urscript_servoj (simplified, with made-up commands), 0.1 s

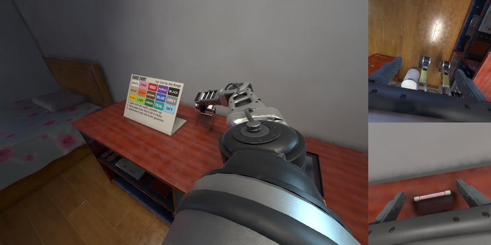R joints 68 80 -98 48 -123 46 82, 328 -831 43, 5 -72 -70, -100 -6 -1, 106. L joints 138 27 -114 81 -50 98 -133, 442 146 370, 0 0 -100, 0 -100 0, 110. Torso joints 337. Base. Head -60 34. Camera 84 -77 468, 41 -72 -57, -87 -50 0
right: servoj([1.1894, 1.3995, -1.7152, 0.8425, -2.1500, 0.7947, 1.4324])
right: rq_move(9)
left: servoj([2.4052, 0.4797, -1.9936, 1.4169, -0.8641, 1.7100, -2.3152])
left: rq_move(0)
set_torso([0.337])
set_base([0.000, 0.000, 0.0000])
set_head([-1.0520, 0.6012])

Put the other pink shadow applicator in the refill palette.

right: servoj([1.1591, 1.3734, -1.7224, 0.8051, -2.1323, 0.7653, 1.4411])
set_base([0.000, 0.000, -0.0001])
set_head([-1.0495, 0.6001])
